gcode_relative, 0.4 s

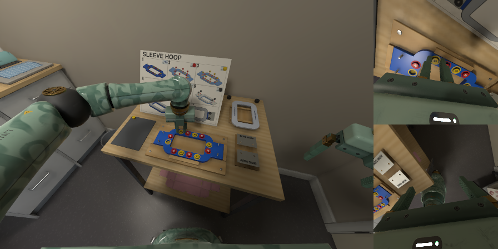R 290 -389 157, 0 0 -100, -59 -81 0, 110. L 517 21 38, 0 0 -100, 0 -100 0, 20. Base. Head -1 48. Camera 164 -1 472, 66 -1 -75, -1 -100 0

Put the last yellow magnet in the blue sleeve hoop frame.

T2 G91 G1 X14.1 Y33.2 Z27.5 A0.0 B0.0 C0.0 S24.5
